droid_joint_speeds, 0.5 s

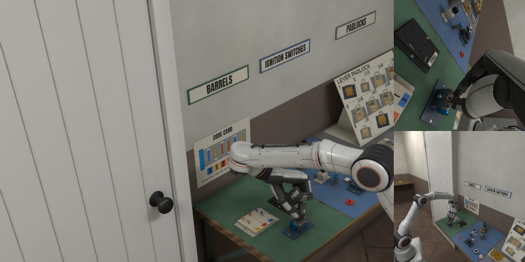R joints -27 31 78 -83 139 46, 529 122 65, -47 -9 -88, 14 -99 3, 0, tips 20 56 177, 23 78 178, 9 63 96, -14 59 85, -30 58 77. Torso joints 338. Base. Camera -526 939 1144, 79 -36 -49, -45 -89 -8

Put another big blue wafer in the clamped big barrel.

[0.00, 0.00, 0.00, 0.00, 0.00, 0.00, 0.98, 0.002, -0.014, 0.000, -0.002, 0.009, 0.000, 0.000, -0.002, 0.016, 0.001, -0.007, 0.012, -0.002, -0.001, 0.006, 0.000, 0.000, 0.000, 0.000]
